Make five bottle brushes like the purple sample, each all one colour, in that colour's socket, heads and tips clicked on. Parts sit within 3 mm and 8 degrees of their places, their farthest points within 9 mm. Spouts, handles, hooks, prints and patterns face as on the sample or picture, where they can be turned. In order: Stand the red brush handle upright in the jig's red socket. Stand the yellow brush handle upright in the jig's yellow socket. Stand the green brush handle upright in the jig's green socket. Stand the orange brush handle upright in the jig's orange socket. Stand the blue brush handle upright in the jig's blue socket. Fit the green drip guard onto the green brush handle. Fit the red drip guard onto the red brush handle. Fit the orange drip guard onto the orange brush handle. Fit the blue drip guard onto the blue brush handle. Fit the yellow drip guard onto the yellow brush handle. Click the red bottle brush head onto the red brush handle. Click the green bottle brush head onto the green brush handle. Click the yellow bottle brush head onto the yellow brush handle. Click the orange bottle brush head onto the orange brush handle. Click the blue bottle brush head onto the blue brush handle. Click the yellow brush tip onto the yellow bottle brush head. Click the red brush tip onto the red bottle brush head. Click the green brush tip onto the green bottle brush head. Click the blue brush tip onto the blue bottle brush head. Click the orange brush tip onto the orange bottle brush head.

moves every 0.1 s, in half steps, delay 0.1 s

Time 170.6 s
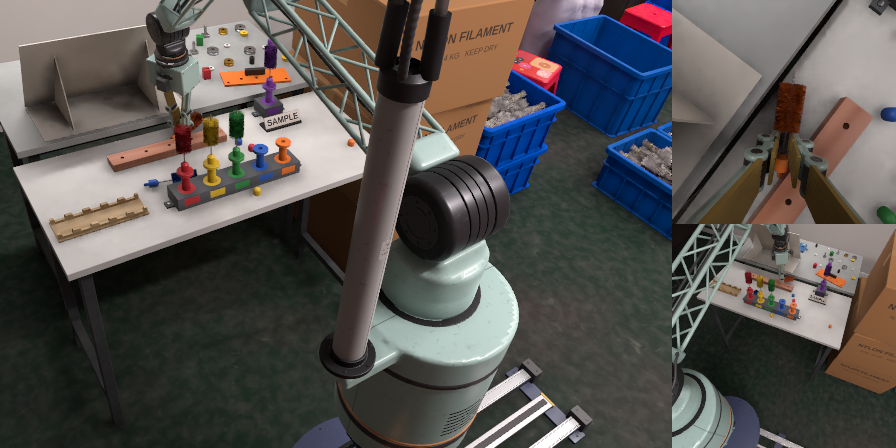C542 R413769640504600508590500456014e466612560

hold
hold
hold
R500500500500500500486
hold
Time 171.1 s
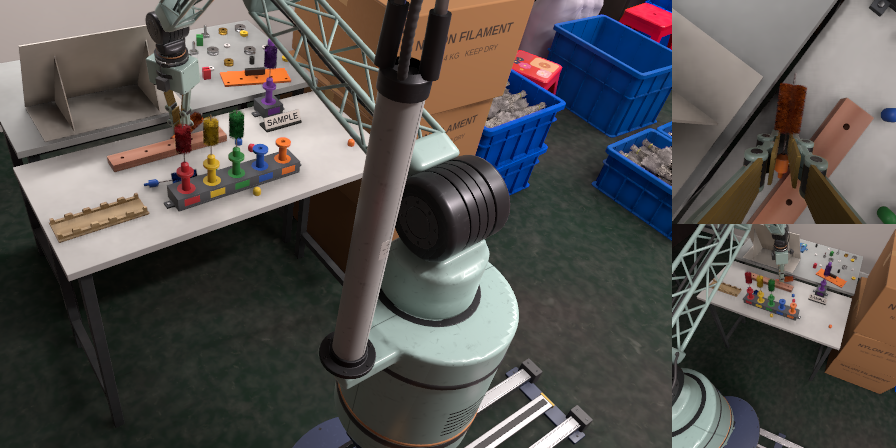C542 R413769641504600507590500456014e466612561

hold
hold
hold
hold
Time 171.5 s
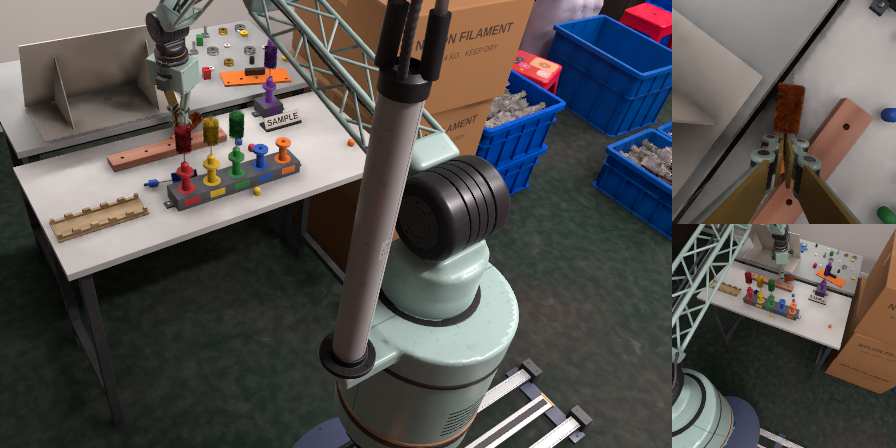C542 R413769641504600507590500456001e466612561

hold
hold
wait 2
R500482500
R502462499
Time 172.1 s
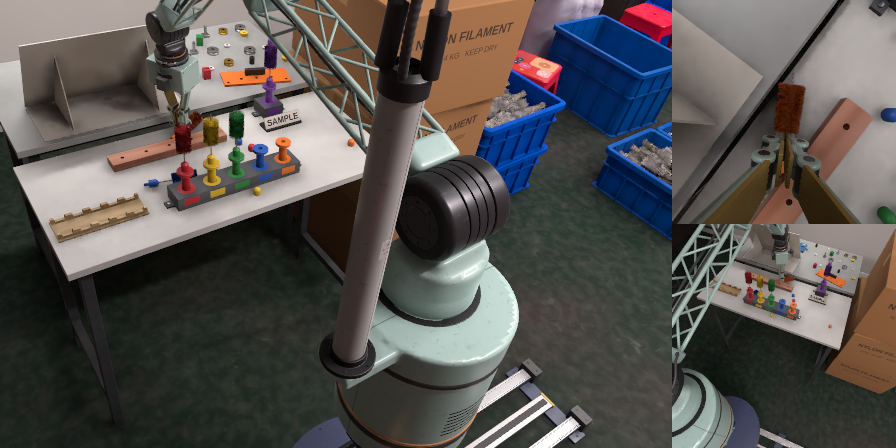C542 R413769641504600507590500456001e466612561

R506444500501492504500
R513440500500480506500
R521442499502472510500
R525446499501466515500
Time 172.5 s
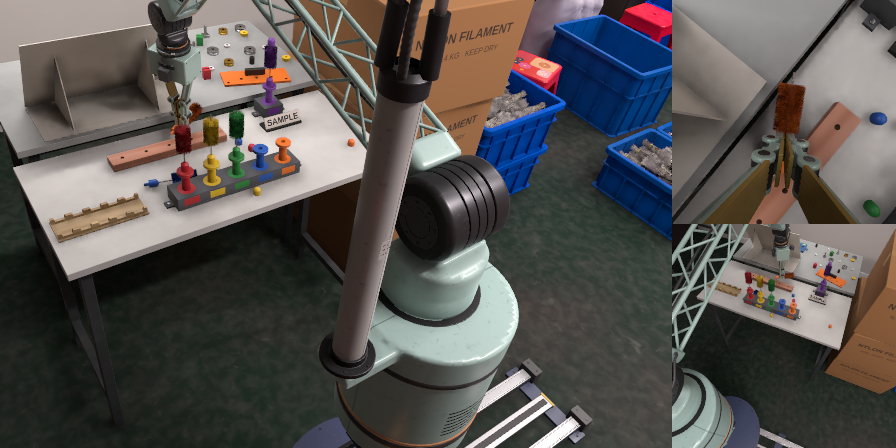C542 R414760641501600509592503462001e468602559

R529452498502464516500
R533456498500464517500
R537460497501466519500
R537462497499468520500
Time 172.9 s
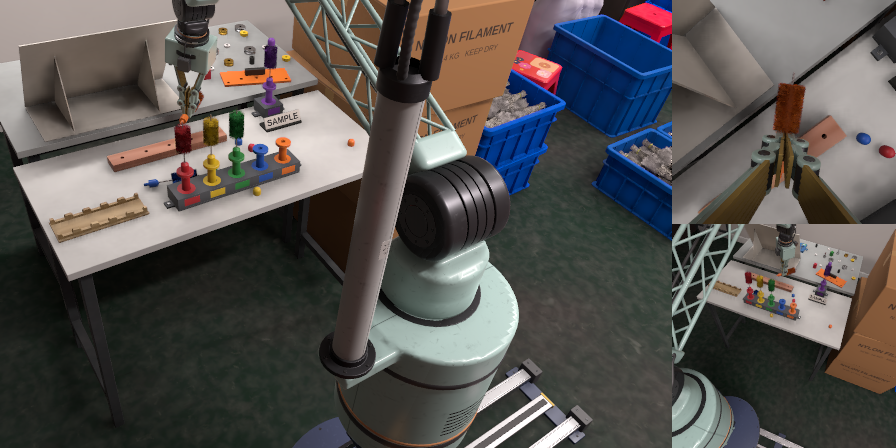C542 R419751640490599511598512482001e478587559

R537466495499470520500
R535468496501472519500
R535472496501474519500
R535472496501474521500
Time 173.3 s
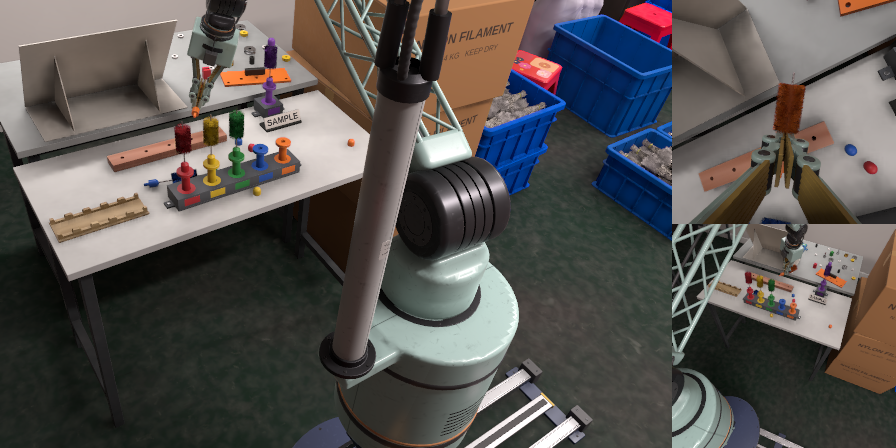C542 R427742639473596508596526507001e490577560

R537472495501474521500
R538472493502474523500
R540470492503474525500
R542470491503474526500
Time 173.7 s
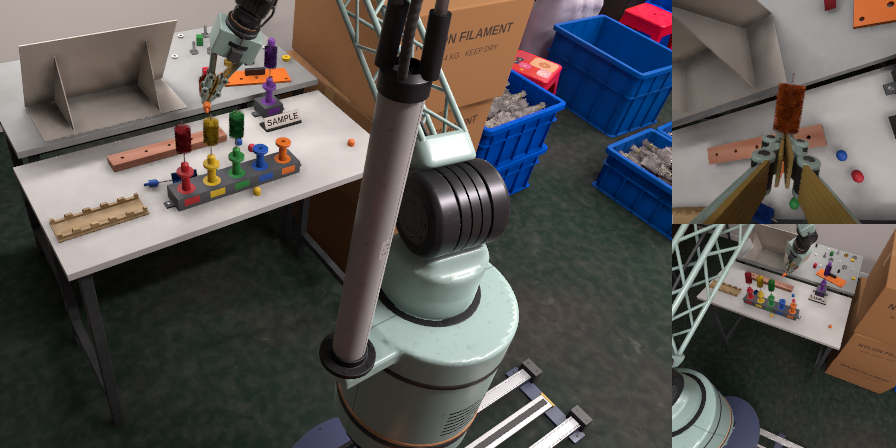C542 R435737638459591505589539525001e502572563

R543470489505474530500
R546472485507474531500
R546472485507474531500
R546472485510474533500
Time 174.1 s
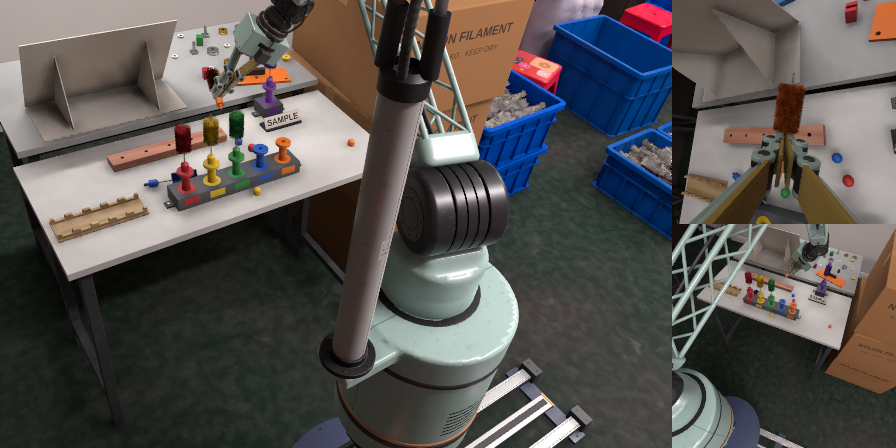C542 R444730636442582501574552542001e516569566

R545476484510476533500
R546478481512476534500
R545482477514478531500
R545484477514478533500
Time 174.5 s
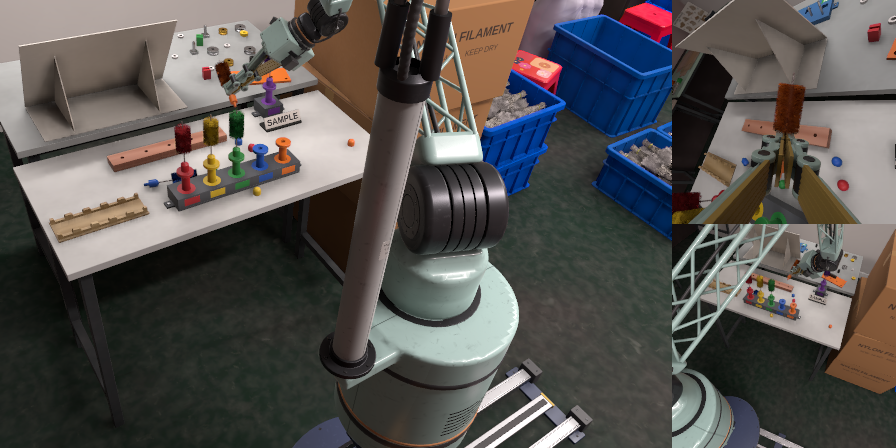C542 R453725633427568497554561558001e530570571

R544488475514478533500
R545490477516478532500
R544494475518480532500
R545496473518480532500
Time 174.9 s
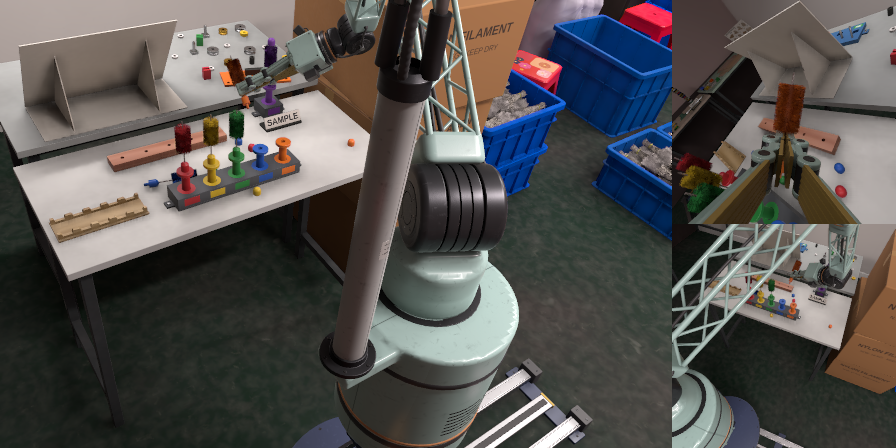C542 R462722628415552493531562572001e542575576

R544498475520482531500
R542502476520480531500
R542504476522482530500
R540506477524482530500
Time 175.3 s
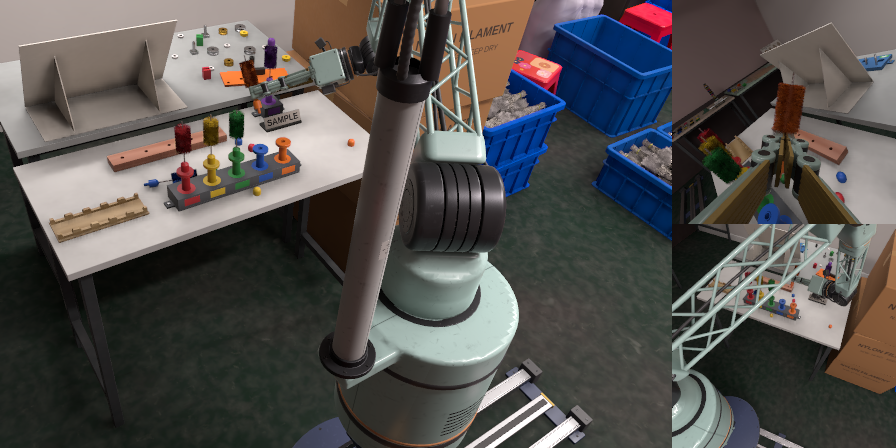C542 R471721623407535488510554583001e553585582

R540508475525482527500
R540510475525482527500
R540514477525482527500
R539516479526484525500
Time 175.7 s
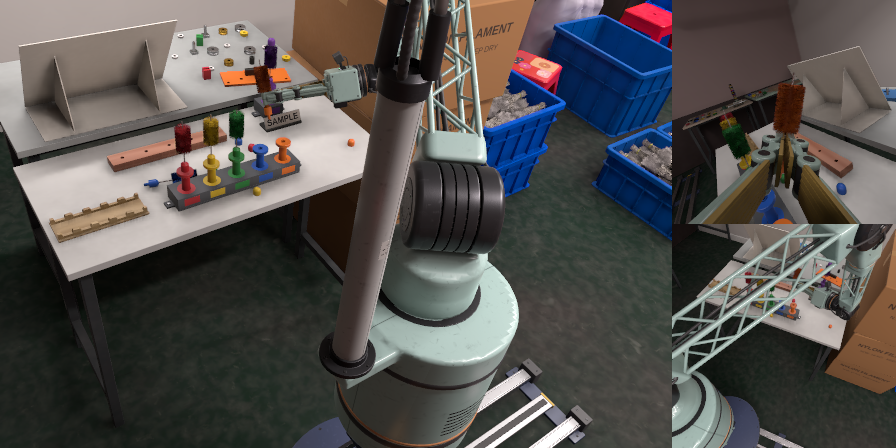C542 R480722618404520482491538592001e561597588

R537518480526484525500
R535520479525484523500
R530522483525484521500
R526524484523486517500
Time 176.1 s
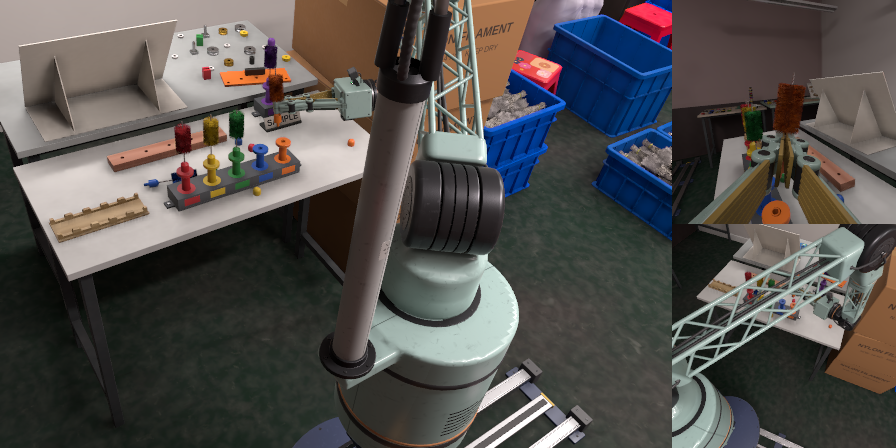C542 R488726614404508474476517595001e567610592

R519526489517490513500
R514526491512494510500
R507522495
R503516497503498501500
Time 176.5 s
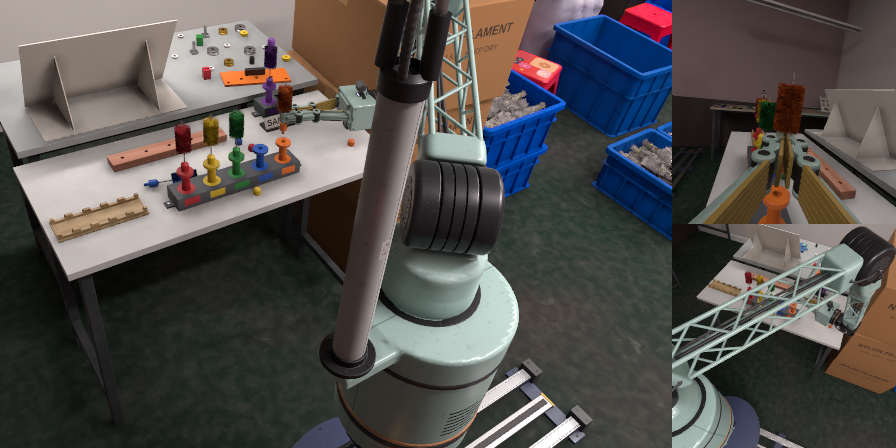C542 R492731611406502467467501594001e569620594

hold
hold
hold
R500510500
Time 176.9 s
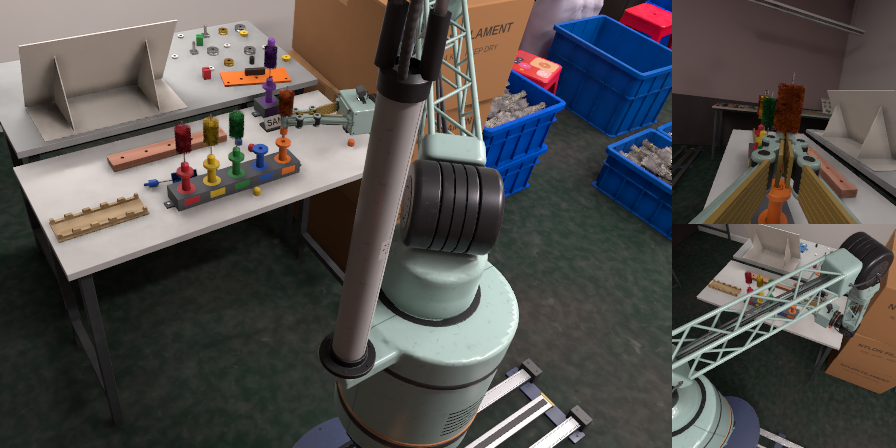C542 R493733611406502466466500594001e570622595

R501518502501500497500
R501524502
R500522500
R500518500
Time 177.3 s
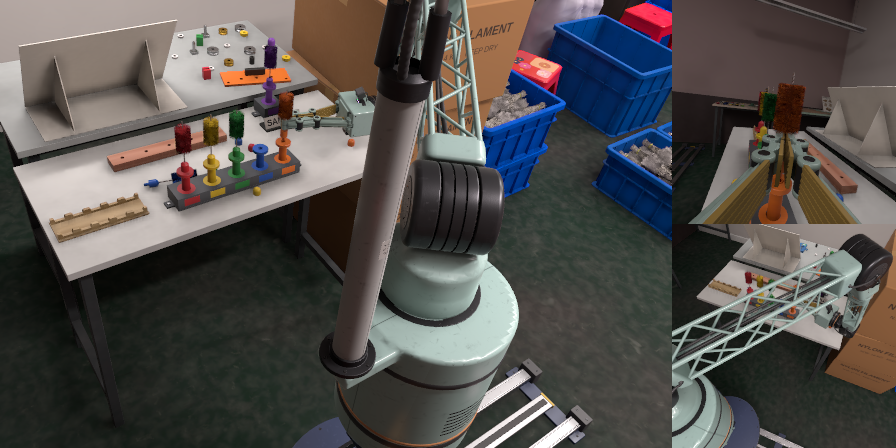C542 R493736611406503466466500594001e570624595

R500514500
R500514500
R500516500
R500514500
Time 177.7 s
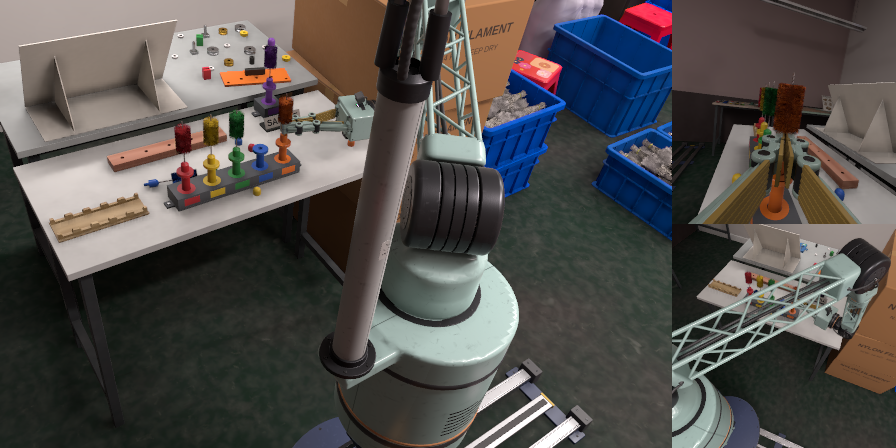C542 R493739611406503466466500594001e570627596

hold
R497500499
R497490499
hold
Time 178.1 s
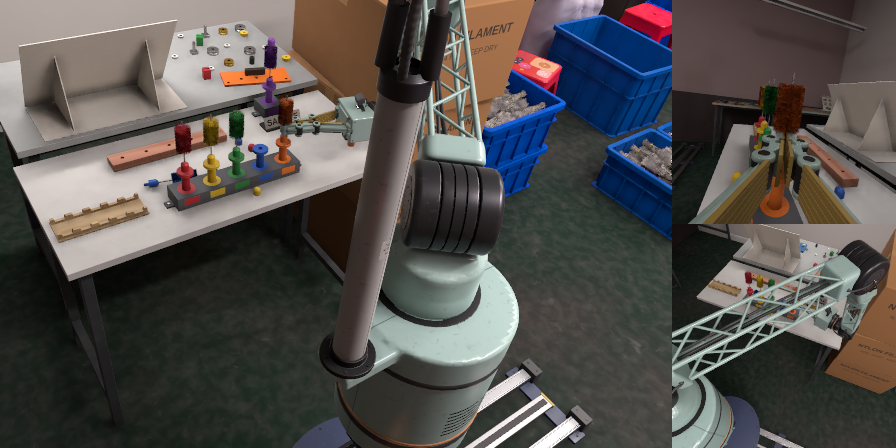C542 R493740611406503466466500594001e570628596

R500492500
hold
hold
hold
